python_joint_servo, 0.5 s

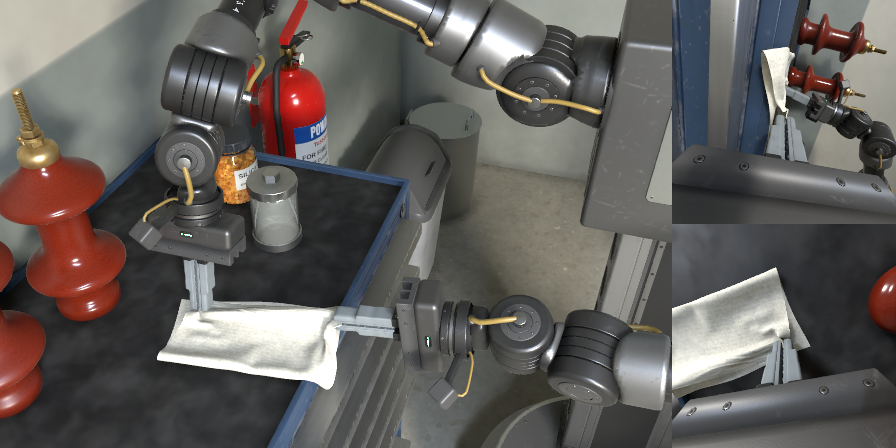R joints -5 116 -16 106 -51 15 -71, 394 -618 19, 20 1 -98, 5 -100 0, 2. L joints 65 -22 -98 75 2 -14 -22, 376 -425 29, 9 -99 -12, 1 -12 99, 2. Torso joints 705. Camera 934 -201 656, -72 -30 -62, -35 93 -4
right.servo_j([-0.082, 2.021, -0.276, 1.855, -0.892, 0.268, -1.242])
right.gripper.move(0.002)
left.servo_j([1.138, -0.382, -1.703, 1.305, 0.042, -0.244, -0.379])
left.gripper.move(0.002)
torso.move(0.705)

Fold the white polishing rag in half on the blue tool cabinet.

right.servo_j([-0.058, 2.076, -0.240, 1.889, -0.914, 0.255, -1.185])
right.gripper.move(0.000)
left.servo_j([1.199, -0.366, -1.648, 1.322, -0.018, -0.223, -0.335])
left.gripper.move(0.000)
